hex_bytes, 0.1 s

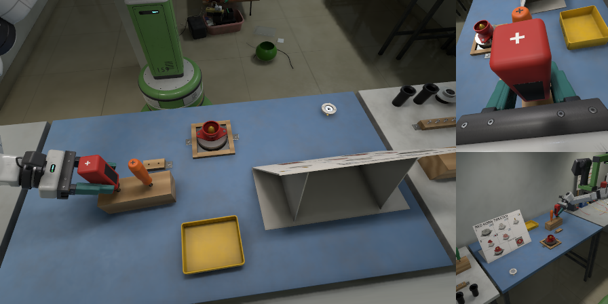R -289 491 228, 84 53 15, 18 0 -98, 49. Base. Camera 638, -1 85 52, 100 1 0

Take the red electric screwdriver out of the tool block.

8008008007FC805806E79800800800
